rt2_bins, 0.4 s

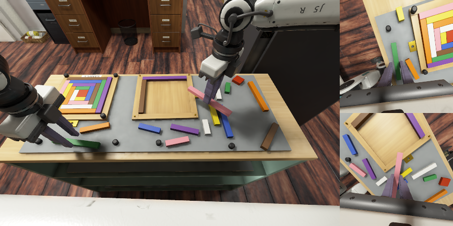R 477 -124 83, 0 0 -100, 74 -67 0, 18. L 326 314 49, 0 0 -100, 100 -9 0, 27. Base. Head 2 55. Camera 142 2 461, 58 2 -82, 3 -100 0

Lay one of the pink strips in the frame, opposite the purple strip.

0 124 174 128 128 128 186 255 128 128 128 128 128 128 202 128 128 128 128 128
